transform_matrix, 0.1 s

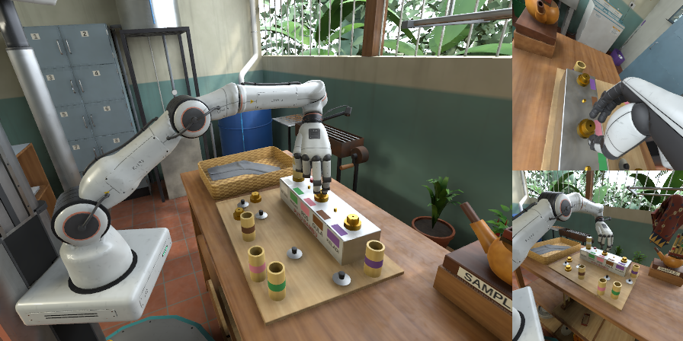R 689 210 149, 1 0 -100, -16 -99 0, 33, tips 14 39 176, 35 92 178, 9 94 177, -14 60 80, -31 59 73. Base. Camera 518 -566 568, -3 91 -42, 100 0 -7
matrix: 0.987 -0.158 0.011 0.689 -0.158 -0.987 0.001 0.210 0.010 -0.003 -1.000 0.149; gripper: 0.033; thumb: 0.014 0.039 0.176; index: 0.035 0.092 0.178; middle: 0.009 0.094 0.177; ring: -0.014 0.060 0.080; little: -0.031 0.059 0.073
base: 0.000 0.000 0.000

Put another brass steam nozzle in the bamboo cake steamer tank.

matrix: 0.998 -0.066 0.014 0.669 -0.066 -0.998 0.010 0.225 0.014 -0.011 -1.000 0.164; gripper: 0.060; thumb: 0.020 0.025 0.177; index: 0.034 0.107 0.178; middle: 0.009 0.109 0.178; ring: -0.014 0.058 0.088; little: -0.030 0.056 0.079
